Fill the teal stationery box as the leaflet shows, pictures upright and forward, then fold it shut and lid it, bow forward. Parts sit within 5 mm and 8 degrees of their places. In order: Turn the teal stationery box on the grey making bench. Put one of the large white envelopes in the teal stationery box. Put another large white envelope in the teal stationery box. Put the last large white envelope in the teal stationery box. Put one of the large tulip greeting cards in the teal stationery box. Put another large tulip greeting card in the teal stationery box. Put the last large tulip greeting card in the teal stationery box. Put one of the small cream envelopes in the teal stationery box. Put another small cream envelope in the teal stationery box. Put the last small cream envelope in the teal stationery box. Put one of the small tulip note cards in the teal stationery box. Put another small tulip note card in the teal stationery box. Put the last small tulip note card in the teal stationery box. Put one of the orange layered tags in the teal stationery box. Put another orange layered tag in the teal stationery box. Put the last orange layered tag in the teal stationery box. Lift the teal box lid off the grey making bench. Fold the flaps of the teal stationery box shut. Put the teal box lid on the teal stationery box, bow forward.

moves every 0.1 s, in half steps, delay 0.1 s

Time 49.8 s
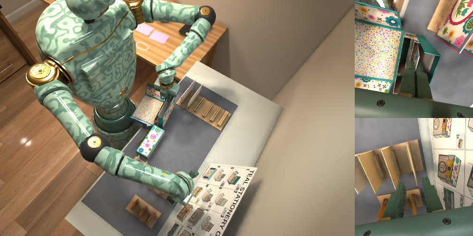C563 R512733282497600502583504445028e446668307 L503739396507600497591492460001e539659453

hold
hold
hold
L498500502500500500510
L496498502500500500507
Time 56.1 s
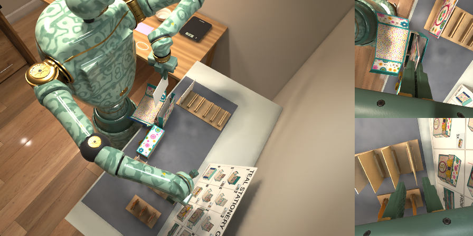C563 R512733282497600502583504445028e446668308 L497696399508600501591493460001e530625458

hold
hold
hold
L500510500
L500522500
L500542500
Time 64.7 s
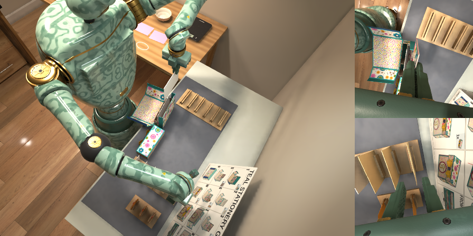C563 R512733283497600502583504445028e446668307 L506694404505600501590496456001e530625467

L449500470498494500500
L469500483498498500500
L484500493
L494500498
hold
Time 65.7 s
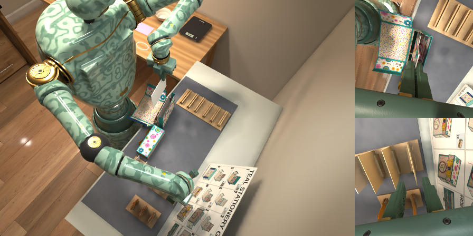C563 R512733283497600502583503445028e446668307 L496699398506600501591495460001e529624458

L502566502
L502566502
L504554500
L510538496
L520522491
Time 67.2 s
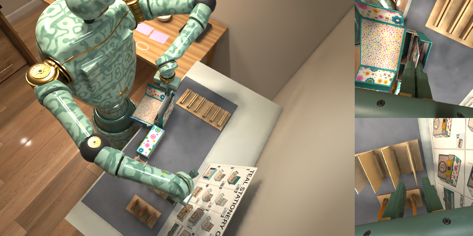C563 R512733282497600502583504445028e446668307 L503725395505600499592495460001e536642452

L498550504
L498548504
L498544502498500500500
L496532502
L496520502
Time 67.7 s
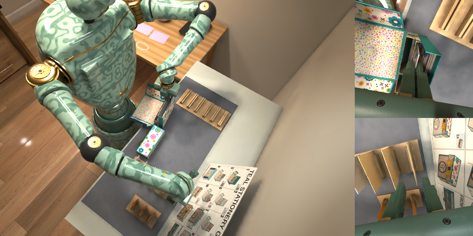C563 R512733283497600502583504445028e446668307 L503738396504600498592495460001e538652451

L498508500
L500502500
hold
hold
L498498502500500500510
L496498502500500500507
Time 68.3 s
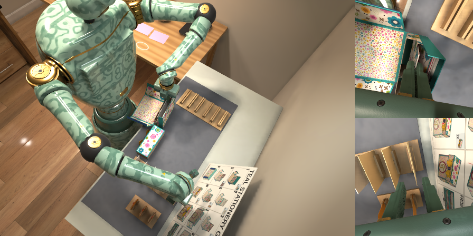C563 R512733282497600502583504445028e446668307 L503739396504600498592495460012e538653451

L496490502
L496480502
L494472504
L488470506
L478488509
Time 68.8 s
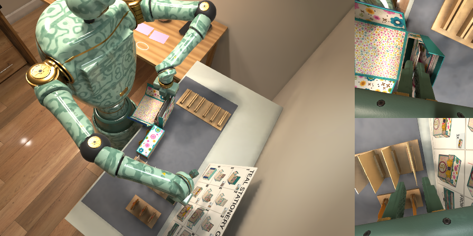C563 R512733283497600502583504445028e446668307 L501733397505600498592495460006e538648451

L471510513
L486520507
L504520498
L514514495
L518504493
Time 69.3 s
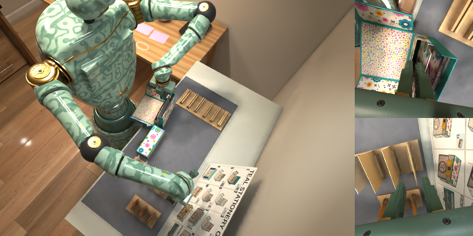C563 R512733283497600502583504445028e446668307 L499737398504600498592495460006e538651450

L518498493
L514498495
L506494496
L498492500
L496494502
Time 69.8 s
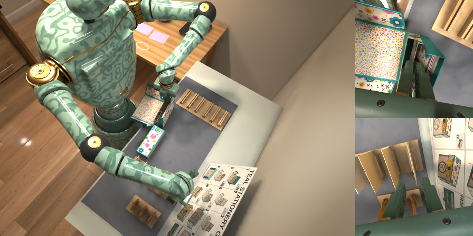C563 R512733282497600502583504445028e446668307 L502737396504600498592495460006e538651451

hold
hold
R502510504 L498486502
R502524506498500500495 L498472502
R502540508 L500454504
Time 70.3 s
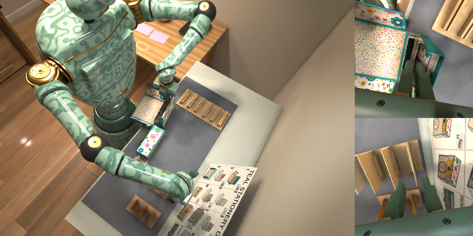C563 R512735283497600502583503445028e446670308 L502734397504600498592495460006e538648452

R500550506500500500492 L508444510500502500504
R500542504 L533456533502506500504
R500530502 L560474556502508502496
R500516504 L573488571502510502500
L577496575502512502495
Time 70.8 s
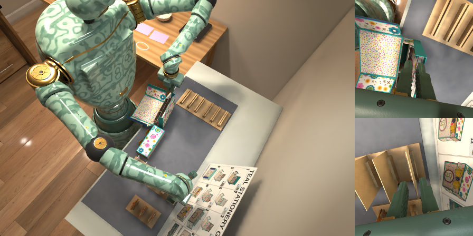C563 R512745284497600502584504445020e448675310 L511724405503600498590496456003e538644472

L577498573504512502500
R498498498500502500480 L575498571504512502500
L571498567502510502500
L566498563502508502500
L546498546504506500500
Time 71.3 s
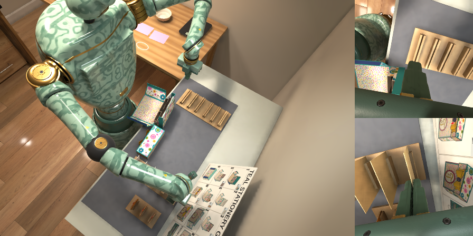C563 R512745284497600502583504444000e448675310 L531723425500600499585499447000e534651498

L529498527502504498500
L516500511
L504500504
L500500500502500500500
hold
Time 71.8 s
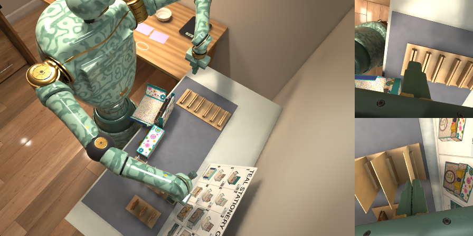C563 R512745284497600502583504444000e448675310 L537723430500600500583500445000e532652501

hold
R500486500
R500472500 L498498502
R500456500
R500442500
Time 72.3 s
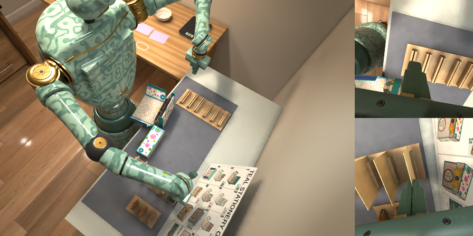C563 R512740284497600502583503444000e447672309 L537722430500600500583500445000e532652501

R502422502
R502410508500498500500
R497416534498496500500
R489434564496496498500
R485458585496496498500
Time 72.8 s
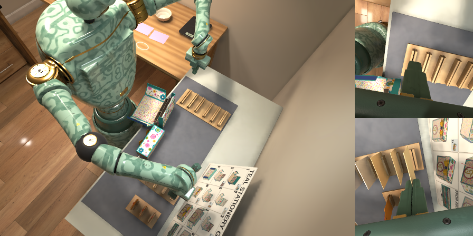C563 R512721289498600500584502446000e441659304 L537723430500600500583500445000e532652501

R484474597494494498500
R484484599494492498500 L500500500
R484486603496492498500
R484484601496494498500
R484482601494494496500
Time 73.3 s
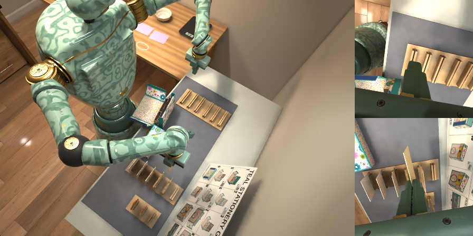C563 R508714315501600494587496451000e436655301 L537723430500600500583500445000e532652501

R484484603496494496500e516496511
R484486603496494498500e525498517
R484486603494494498500
R486484602494492498500
R486484602496492498500
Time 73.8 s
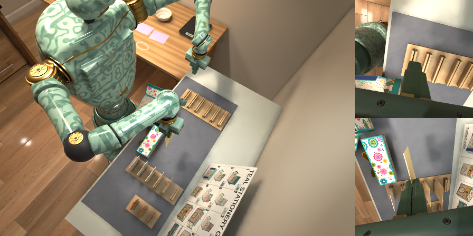C563 R503710343505599488590490457000e443652306 L537723430500600500583500445000e532652501

R484488601496494498500
R484492601
R484496603
R484500603
R484500601
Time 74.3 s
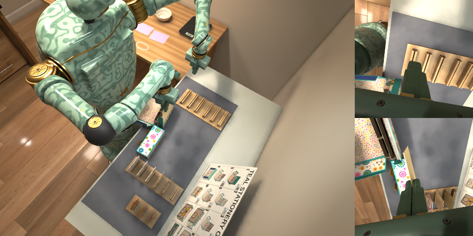C563 R499707372507599485591487461000e457651320 L537723430500600500583500445000e533652501

R484500595
R487500586
R490498562
R492498538
R497500516
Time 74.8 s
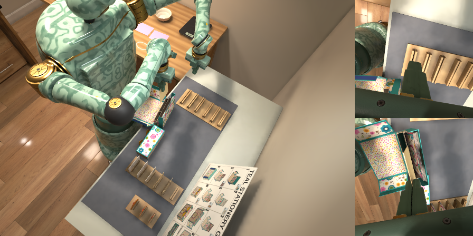C563 R495707393507599485591488460000e465652334 L537723430500600500583500445000e532652501

hold
hold
hold
R498510502
R498526502
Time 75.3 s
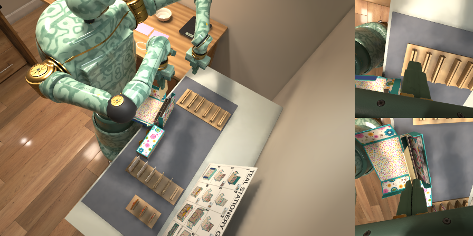C563 R495707395507599485591488460000e465652334 L537723430500600500583500445000e532652501

R500546502
R500562502
R500572502
R500572502
R500560502
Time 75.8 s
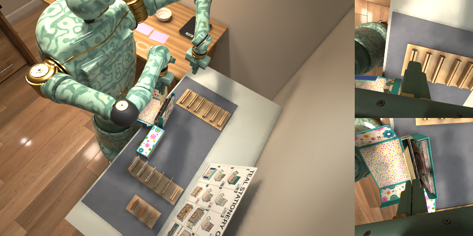C563 R495723395507599485591488461000e467663335 L537723430500600500583500445000e532652501

R500546502
R502532502
R502522504
R500518502502498498500
R498520500504498496500
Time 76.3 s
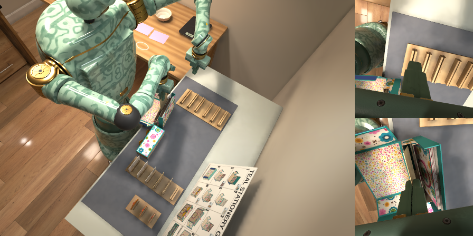C563 R495734396507599486591488461000e467670335 L537723430500600500583500445000e532652501

R496528494510498494500
R494538490514498495500
R496542492510498496500
R498538496504500498500
R500528500502500498500
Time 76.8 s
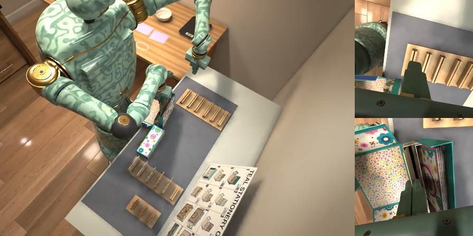C563 R495744394511599494591488461000e463678330 L537723430500600500583500445000e532652501

R500518500
R498508500
R498502500
hold
hold
R498498500500500500510
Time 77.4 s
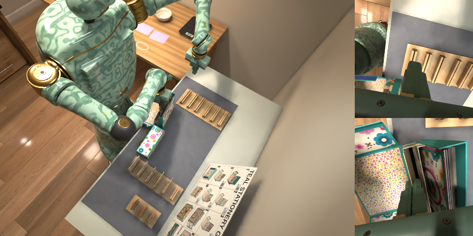C563 R495747394512599495591487461000e462680330 L537723430500600500583500445000e532652501

R496496502500500500507
R496486502
R496474502
R494458502
R492440504
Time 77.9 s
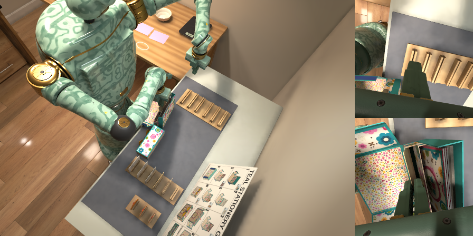C563 R494743395511599495591487461004e463677329 L537723430500600500583500445000e532652501

R492422498
R493416484500502502505
R498444450502508506500
R507476416506512510503
R510494398506512510500
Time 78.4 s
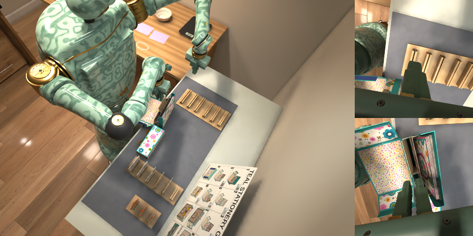C563 R493725387509600496590490458011e458667320 L537723430500600500583500445000e532652501

R510498396506512510503
R510500400506512510500
R512500400504512510503
R510502398504512508500
R510504396502508506500
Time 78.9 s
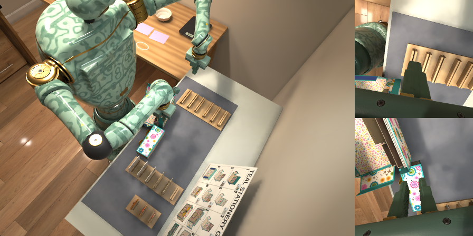C563 R497725359499600501585501447017e444666306 L537723430500600500583500445000e532652501

R508506396500504502500
R508508400500502500504
R508510398
R508510398
R506510398
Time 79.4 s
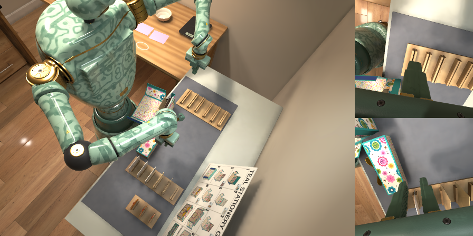C563 R500728328497600502583504445021e434666299 L537723430500600500583500445000e532652501

R506510396498500500504
R508510398
R508510400
R506510408
R505508418498500500503
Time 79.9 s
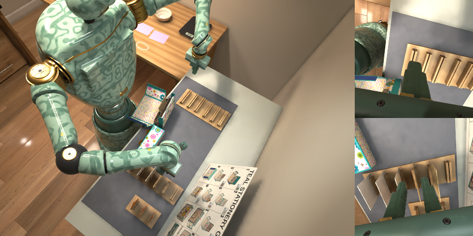C563 R502731300497600502583504445025e431666298 L537723430500600500583500445000e532652501

R504506440
R503504464
R503502484
hold
hold
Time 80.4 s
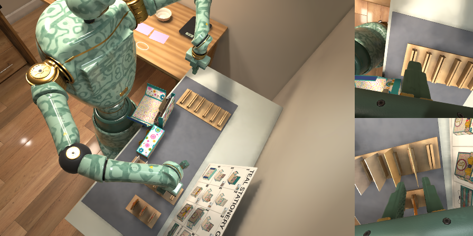C563 R503732290496600502583504445028e433667299 L537723430500600500583500445000e532652501

hold
hold
hold
R500498502
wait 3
R498510500
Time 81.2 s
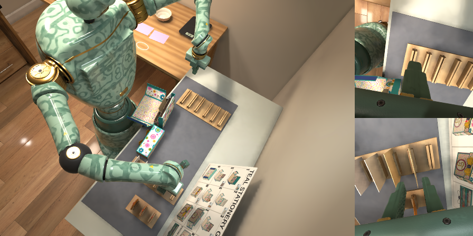C563 R503732290497600501583504445028e433667299 L537723430500600500583500445000e532652501

R498522500500500498495
R498538500
R498546500500500500497
R498542502
R498528502
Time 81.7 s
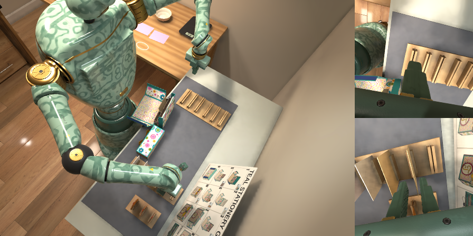C563 R503742290497600502583504445020e434672299 L537723430500600500583500445000e532652501

R498514500
hold
hold
R500498500500500500480
hold
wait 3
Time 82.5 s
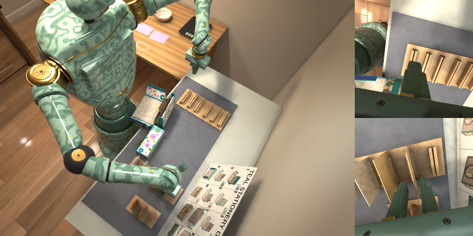C563 R503744290497600502583504445020e434673299 L537723430500600500583500445000e532652501

hold
hold
hold
R500488502
R500474500
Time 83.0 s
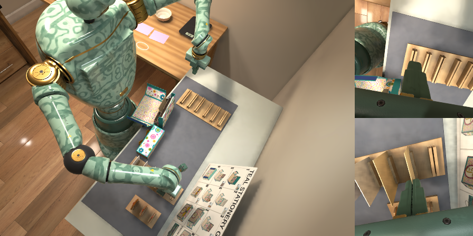C563 R503743291497600502583504445000e434673299 L537723430500600500583500445000e532652501

R500458500
R500442500
R500424500
R502412506
R499416532498498498500
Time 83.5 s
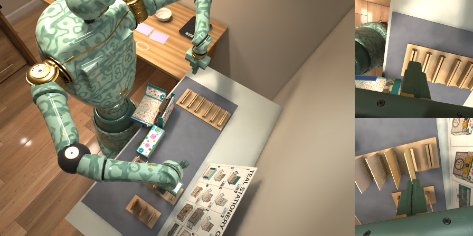C563 R503725291497600501583503445000e432663298 L537723430500600500583500445000e532652501

R494432560496496498500
R489454580494494498500
R488474594494492498500
R488482600494492496500
R488484602492492496500
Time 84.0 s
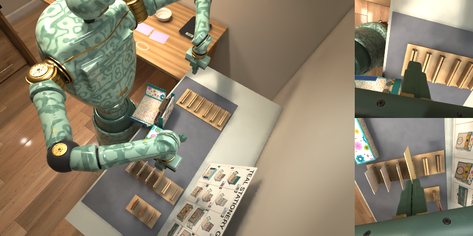C563 R501713312501600495586497450000e429656297 L537723430500600500583500445000e532652501

R488484602492492498500
R488482604494492498500
R488482602494492496500
R488484602494492496500
R488484600494492496500
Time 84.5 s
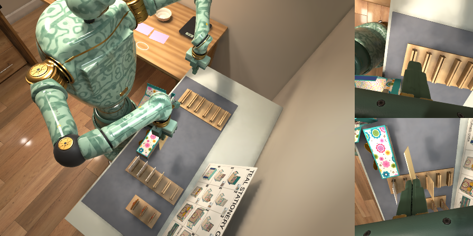C563 R497709340505599488590490457000e436653301 L537723430500600500583500445000e533652501

R488486602494492498500
R488490604
R488496602500498500500
R488498602
R488500604
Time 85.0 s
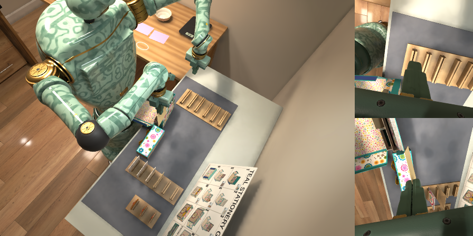C563 R494706368507599485591487461000e451651314 L537723430500600500583500445000e533652501

R488500602
R488500600
R490500596
R491500584
R492498560
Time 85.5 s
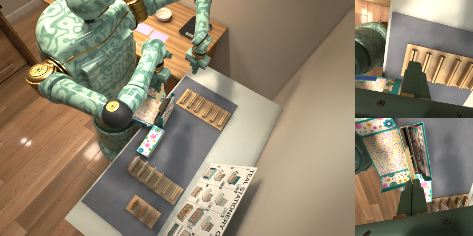C563 R490707396507599485591487461000e465652333 L537723430500600500583500445000e532652501

R495498536
R497500516
hold
hold
hold
R498510500
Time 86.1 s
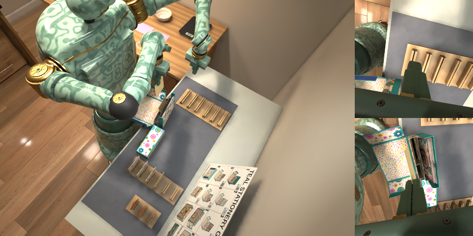C563 R490707399507599485591487461000e466652337 L537723430500600500583500445000e532652501

R498526498
R500548496
R500566496
R498572496
R500566494
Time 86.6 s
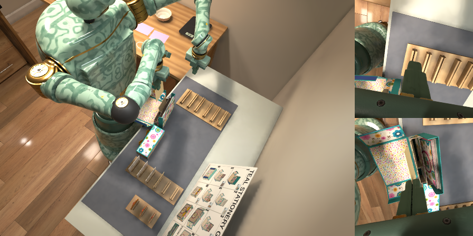C563 R490719398507599485591488461000e467661336 L537723430500600500583500445000e532652501

R512546490
R522524489
R524510489
R522504489
R512508494
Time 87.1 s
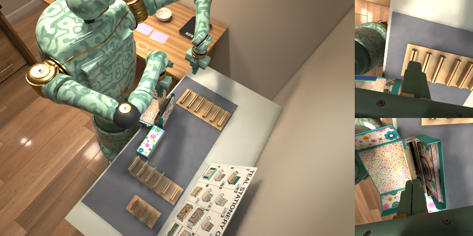C563 R494728396507599485591488461000e467665335 L537723430500600500583500445000e532652501

R502514500
R500514504
R500514506
R498516502502500498500
R496522498506500496500
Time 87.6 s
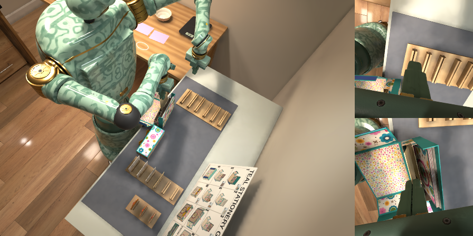C563 R496732396508599486591487461000e467668335 L537723430500600500583500445000e532652501

R494530492512498494500
R492538490514498493500
R494538492510498496500
R498534498
R498526502
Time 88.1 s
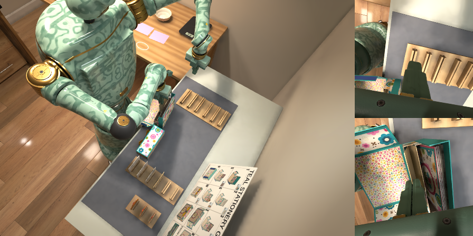C563 R494741394511599495591488461000e463677329 L537723430500600500583500445000e532652501

R498518502
R498508500
hold
hold
hold
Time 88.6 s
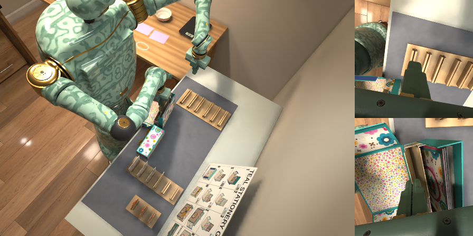C563 R494744395511599495591488461000e462679330 L537723430500600500583500445000e532652501

R498498500500500500510
R496496502500500498507
R496488502
R496474502
R494454504
R492438500500502502500
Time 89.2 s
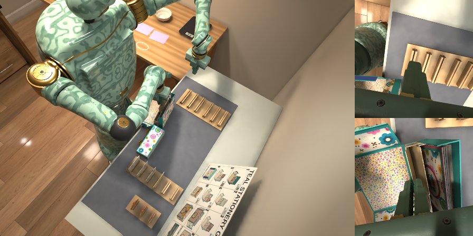C563 R493738395512599495591487461004e463675329 L537723430500600500583500445000e532652501

R490428488
R493428468502504504506
R497454436504510508500
R500486408506514510500
R502498396506514510503
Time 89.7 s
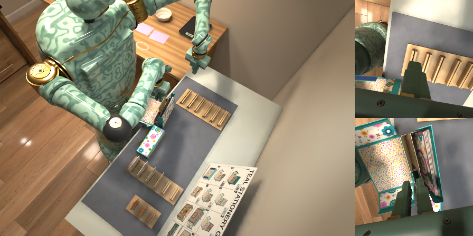C563 R492725382506600497589493454010e456667318 L537723430500600500583500445000e532652501

R502500396506512510506
R502500394506512510500
R500502396506512510500
R500504394502508506500
R500508396500504502505
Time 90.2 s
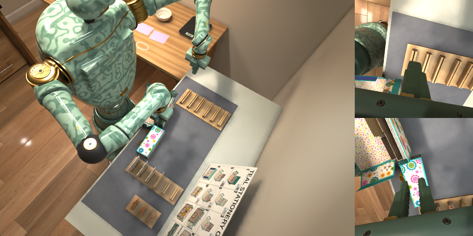C563 R493725355498600502584503446016e440667303 L537723430500600500583500445000e532652501

R500510396
R498510396
R498510396
R498512396498500500504
R498512394
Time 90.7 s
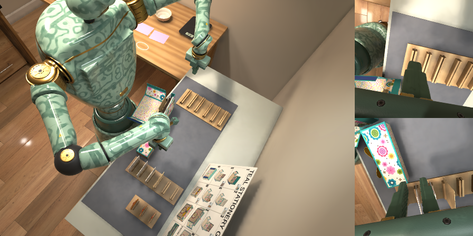C563 R493728326497600503583504445025e427666296 L537723430500600500583500445000e532652501

R498512396
R498510402
R499510416500500500503
R500506438
R499504464
